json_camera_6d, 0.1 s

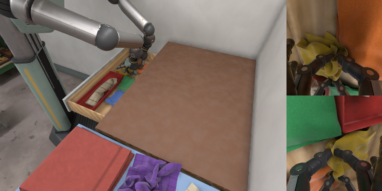R -97 -160 1187, -23 40 89, -83 -56 3, 0, tips 0 -12 144, 23 86 142, 0 5 146, -23 78 145. L -58 -217 1244, -42 66 63, 83 56 -3, 0, tips 0 12 144, 23 -78 145, 0 -6 146, -23 -78 145. Base. Camera 1429, -2 -71 -70
{"right": {"position": [-0.097, -0.160, 1.187], "rotation": [-0.508, 0.726, -0.464, -0.829, -0.558, 0.034], "gripper": 0.000, "thumb": [0.000, -0.012, 0.144], "index": [0.023, 0.086, 0.142], "middle": [0.000, 0.005, 0.146], "ring": [-0.023, 0.078, 0.145]}, "left": {"position": [-0.058, -0.217, 1.244], "rotation": [0.375, -0.507, 0.776, 0.828, 0.560, -0.034], "gripper": 0.000, "thumb": [0.000, 0.012, 0.144], "index": [0.023, -0.078, 0.145], "middle": [0.000, -0.006, 0.146], "ring": [-0.023, -0.078, 0.145]}, "base": [0.000, 0.000, 0.000]}

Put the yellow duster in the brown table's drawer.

{"right": {"position": [-0.094, -0.158, 1.187], "rotation": [-0.509, 0.726, -0.463, -0.829, -0.557, 0.037], "gripper": 0.000, "thumb": [0.000, 0.002, 0.138], "index": [0.023, 0.087, 0.142], "middle": [0.000, -0.016, 0.135], "ring": [-0.023, 0.078, 0.145]}, "left": {"position": [-0.055, -0.215, 1.243], "rotation": [0.375, -0.509, 0.775, 0.829, 0.558, -0.035], "gripper": 0.000, "thumb": [0.000, -0.001, 0.138], "index": [0.023, -0.078, 0.145], "middle": [0.000, 0.015, 0.134], "ring": [-0.023, -0.078, 0.145]}, "base": [0.000, 0.000, 0.000]}
